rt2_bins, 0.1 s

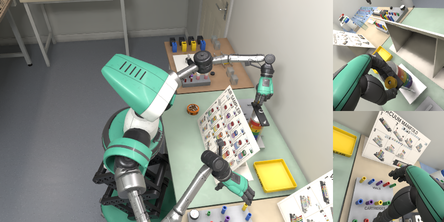R 475 -214 248, 0 0 -100, 100 0 0, 96, tips 15 -12 123, 21 106 124, 4 106 125, -13 107 122, -28 104 102. L 559 345 220, -1 0 -100, -7 100 0, 24, tips 15 -26 124, 25 -65 126, 6 -66 126, -10 -42 56, -22 -42 51. Base. Camera 336 -745 1188, -16 67 -72, 97 25 2

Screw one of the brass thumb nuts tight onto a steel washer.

0 128 128 128 128 128 128 0 128 128 128 128 128 128 128 128 128 128 128 128 128 128 128 128 128 127 128 128 163 184 128 129 128 128 128 128 127 126 128 128 128 128 128 128 128 128 128 128
